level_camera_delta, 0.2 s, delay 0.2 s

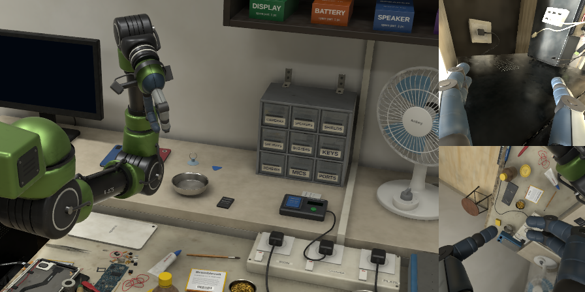R -100 535 1225, 28 91 -31, -23 38 90, 40, tips 0 -29 130, 12 28 131, -12 28 131. L -636 983 1535, 22 54 81, -15 84 -52, 126, tips 0 75 145, 12 -74 147, -12 -74 147. Camera 1674, 1 42 91, 100 -3 0

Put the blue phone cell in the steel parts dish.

R589542555485466495482t500513495i500491497m500491497 L500500500
